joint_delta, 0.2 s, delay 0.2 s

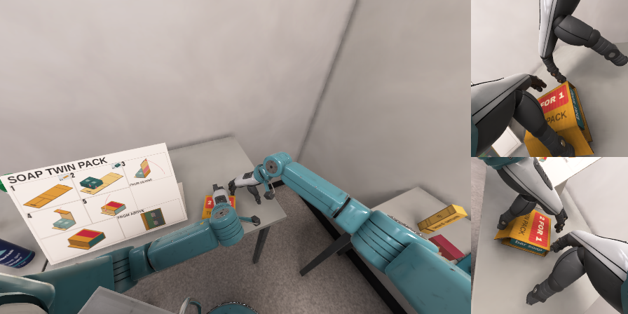R joints 62 5 -68 66 69 -62 -28, 492 66 44, -5 -6 -100, 19 98 -7, 96, tips 15 -12 123, 20 98 126, 4 107 125. L joints 23 18 -55 115 -27 -103 77, 432 140 37, 19 12 -98, -84 -50 -22, 96, tips 14 24 116, 21 -117 117, 4 -118 118. Torso joints 322. Base. Head 14 43. Camera 144 19 584, 71 17 -68, 23 -97 0

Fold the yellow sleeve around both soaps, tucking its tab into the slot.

R496507498514500496503500t500500500i503498501m500499500 L504498486497469497506500t502495502i501499500m500500500 B500500500 E500500
